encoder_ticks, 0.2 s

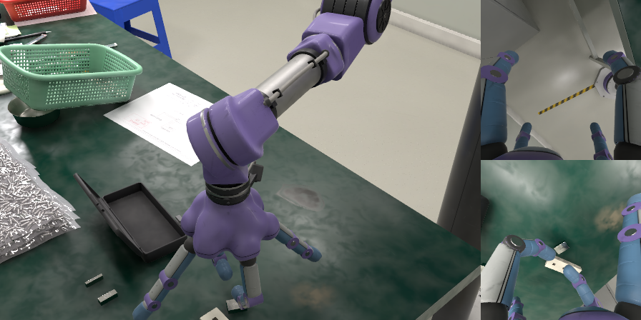R joints 50 -6 40 34 -107 -23, 751 -171 47, 3 6 -100, 47 88 7, 27, tips 0 -27 163, 141 0 162, 0 20 160, -142 0 161. L joints 49 0 55 48 -131 138, 736 258 132, 0 0 -100, 0 -100 0, 195, tips 0 110 179, 110 0 179, 0 -110 179, -110 0 179. Camera 1210 192 724, -64 -49 -60, -61 80 0
2618,1981,2504,2431,829,1784,27,0,-27,163,141,0,162,0,20,160,-142,0,161,2602,2048,2676,2589,559,3613,195,0,110,179,110,0,179,0,-110,179,-110,0,179

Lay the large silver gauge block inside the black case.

2623,1982,2471,2413,869,1765,30,0,-25,163,145,0,158,0,25,163,-147,0,157,2602,2048,2676,2589,559,3613,195,0,110,179,110,0,179,0,-110,179,-110,0,179
